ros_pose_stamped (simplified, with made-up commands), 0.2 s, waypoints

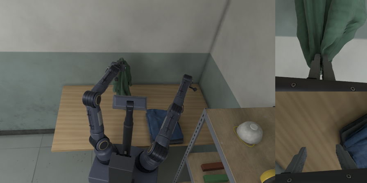R 706 -361 212, 15 -4 -99, -95 26 -15, 60. L 646 184 497, 93 -6 -37, 6 100 0, 4. Base. Camera -771 -99 1603, 71 7 -70, 17 -98 8
right_pose: {position: {x: 0.7059, y: -0.3613, z: 0.2117}, orientation: {x: -0.604, y: 0.793, z: -0.061, w: 0.046}}
right_gripper: {position: 0.0604}
left_pose: {position: {x: 0.6464, y: 0.1838, z: 0.4973}, orientation: {x: 0.024, y: 0.828, z: -0.017, w: 0.560}}
left_gripper: {position: 0.0038}
base: {forward: 0.0000, left: 0.0000, turn_left: 0.000}

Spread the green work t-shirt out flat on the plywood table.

right_pose: {position: {x: 0.7063, y: -0.3614, z: 0.2117}, orientation: {x: -0.604, y: 0.793, z: -0.061, w: 0.047}}
left_pose: {position: {x: 0.6435, y: 0.1873, z: 0.5045}, orientation: {x: 0.023, y: 0.826, z: -0.015, w: 0.563}}
left_gripper: {position: 0.0005}
base: {forward: 0.0001, left: -0.0002, turn_left: 0.000}
